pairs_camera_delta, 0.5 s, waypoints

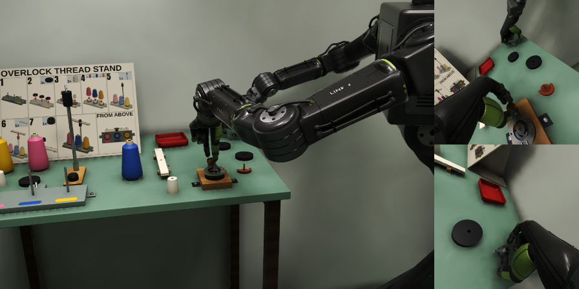R 46 -29 1599, -7 93 37, -91 -21 36, 15, tips 17 26 106, 17 68 108, 6 43 74, -10 40 66, -21 39 60. L -14 26 1283, 3 94 35, 20 34 -92, 16, tips 21 -31 124, 23 -59 124, 5 -65 125, -10 -41 57, -22 -42 52. Base. Camera 1332, -1 -94 -34

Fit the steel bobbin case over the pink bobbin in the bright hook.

R: position x=+0 y=+0 z=+0 rotation rx=+0.1 ry=+0.0 rz=+0.0 grip=-1 thumb thumb_x=+0 thumb_y=+0 thumb_z=+1 index index_x=+0 index_y=-1 index_z=+1 middle middle_x=+0 middle_y=+0 middle_z=+0 little little_x=+0 little_y=+0 little_z=+0 | L: position x=-53 y=-4 z=-69 rotation rx=+0.1 ry=+8.6 rz=+3.1 grip=+25 thumb thumb_x=-4 thumb_y=+12 thumb_z=+0 index index_x=+0 index_y=-15 index_z=+1 middle middle_x=+0 middle_y=-11 middle_z=+0 ring ring_x=+0 ring_y=+1 ring_z=+6 little little_x=+1 little_y=+4 little_z=+5
